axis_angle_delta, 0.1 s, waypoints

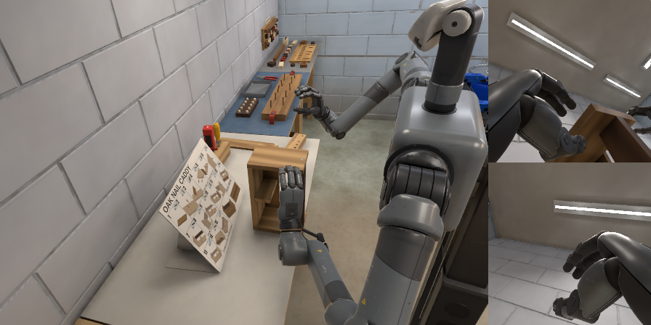R 472 -308 373, 65 73 21, -26 -5 96, 40, tips 17 18 123, 26 75 124, 6 75 125, -15 75 121. L 385 30 286, 46 -88 7, 10 -2 -99, 40, tips 17 -18 123, 26 -75 124, 6 -75 124, -15 -75 121. Base. Camera 123 775 892, 40 -72 -57, -90 -44 -8

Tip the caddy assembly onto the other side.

right position: 0.0 0.1 -0.1; rotation: 0.52 -0.16 0.84 0.4; gripper: 4.0; thumb: 0.0 0.0 0.0; index: 0.0 0.1 0.1; middle: 0.0 0.0 0.0; ring: 0.0 0.0 0.0
left position: 0.5 -1.2 0.1; rotation: 0.71 0.51 0.49 0.1; gripper: 4.1; thumb: 0.0 0.0 0.0; index: 0.0 0.0 0.1; middle: 0.0 0.0 0.0; ring: 0.0 0.0 0.0
base: 0.0 0.0 0.0
